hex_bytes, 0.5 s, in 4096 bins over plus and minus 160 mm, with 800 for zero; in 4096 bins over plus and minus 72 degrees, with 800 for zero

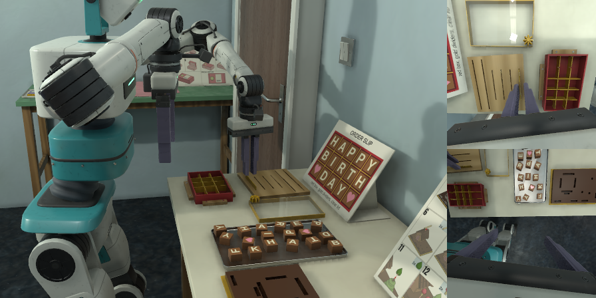R -118 318 935, 0 100 0, 4 0 -100, 128. L 87 506 1270, 2 100 0, -94 2 -35, 13. Base. Camera 562, 0 33 95, 100 -2 0

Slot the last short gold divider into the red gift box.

8008008008008008000007F67BA8587D380086AE4F800800800
